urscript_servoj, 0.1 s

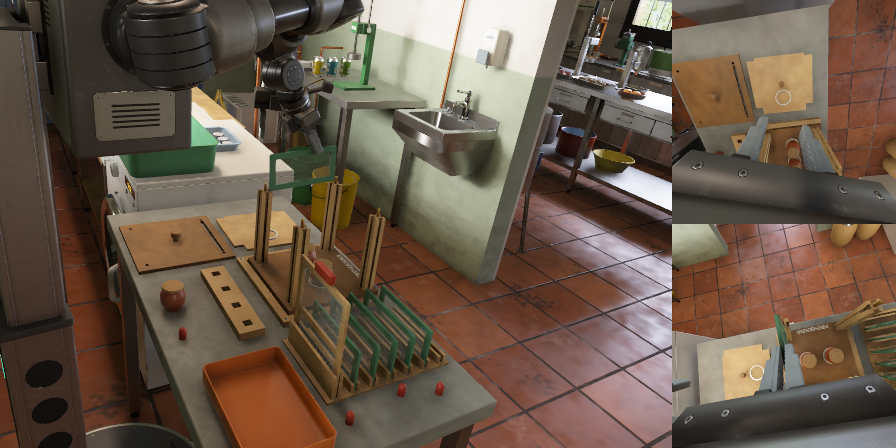R joints 102 -19 -119 84 -69 -15 18, 553 73 327, 51 -6 -86, -8 -100 2, 5. L joints 99 32 -115 99 -69 4 41, 530 254 306, 0 0 -100, 90 -43 0, 45. Torso joints 927. Base. Camera -183 -975 762, 56 70 -45, 81 -57 12
servoj([1.7760, -0.3264, -2.0686, 1.4689, -1.2125, -0.2561, 0.3147]) # right
rq_move(244) # right
servoj([1.7272, 0.5533, -2.0030, 1.7345, -1.2066, 0.0745, 0.7232]) # left
rq_move(151) # left
set_torso([0.927])
set_base([0.000, 0.000, 0.0000])

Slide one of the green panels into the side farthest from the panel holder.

servoj([1.7663, -0.3298, -2.0732, 1.4732, -1.2127, -0.2657, 0.3236]) # right
rq_move(255) # right
servoj([1.7275, 0.5537, -2.0027, 1.7361, -1.2068, 0.0739, 0.7243]) # left
set_base([0.000, 0.000, -0.0002])
